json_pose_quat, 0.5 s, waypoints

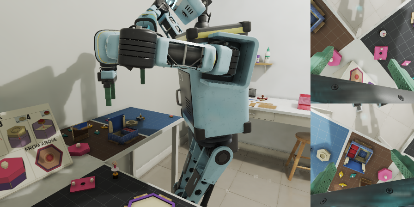R 279 -109 348, 0 0 -100, 0 100 0, 110. L 414 124 302, 0 0 -100, 0 100 0, 110. Base. Camera 287 953 493, -7 -97 -25, -100 7 -1
{"right": {"position": [0.279, -0.109, 0.348], "rotation": [0.001, 0.001, 1.000, 0.000], "gripper": 0.110}, "left": {"position": [0.414, 0.124, 0.302], "rotation": [0.001, 0.000, -1.000, 0.000], "gripper": 0.110}, "base": [0.000, 0.000, 0.000]}

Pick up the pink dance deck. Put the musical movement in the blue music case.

{"right": {"position": [0.279, -0.110, 0.348]}, "left": {"rotation": [0.000, 0.000, -1.000, 0.000]}, "base": [0.050, 0.026, -0.091]}
